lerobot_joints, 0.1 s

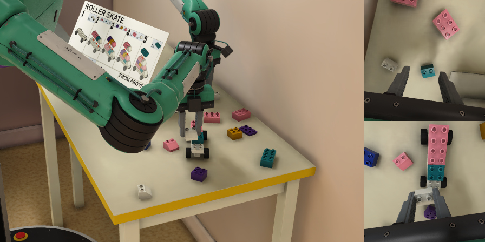R joints 60 17 -84 98 61 -91 -29, 500 11 83, 1 0 -100, 95 31 1, 30. L joints 73 59 -100 108 -107 70 7, 507 318 72, -1 0 -100, -72 -70 0, 54. Torso joints 687. Base. Camera 585 -1294 799, -7 88 -47, 100 10 3
{"right_j1.pos": 60.1, "right_j2.pos": 17.4, "right_j3.pos": -83.6, "right_j4.pos": 98.5, "right_j5.pos": 60.7, "right_j6.pos": -90.8, "right_j7.pos": -28.8, "right_grip.pos": 28, "left_j1.pos": 72.6, "left_j2.pos": 58.6, "left_j3.pos": -99.9, "left_j4.pos": 108.0, "left_j5.pos": -106.9, "left_j6.pos": 70.3, "left_j7.pos": 7.3, "left_grip.pos": 49, "t1.pos": 687.1, "forward.pos": 0.0, "left.pos": 0.0, "turn_left.pos": 0.0}

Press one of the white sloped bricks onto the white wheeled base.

{"right_j1.pos": 59.5, "right_j2.pos": 15.7, "right_j3.pos": -82.0, "right_j4.pos": 94.8, "right_j5.pos": 59.9, "right_j6.pos": -90.9, "right_j7.pos": -22.5, "right_grip.pos": 0, "left_j1.pos": 72.7, "left_j2.pos": 58.6, "left_j3.pos": -99.9, "left_j4.pos": 108.0, "left_j5.pos": -107.0, "left_j6.pos": 70.3, "left_j7.pos": 7.4, "left_grip.pos": 49, "t1.pos": 687.1, "forward.pos": -0.1, "left.pos": 0.1, "turn_left.pos": 0.0}
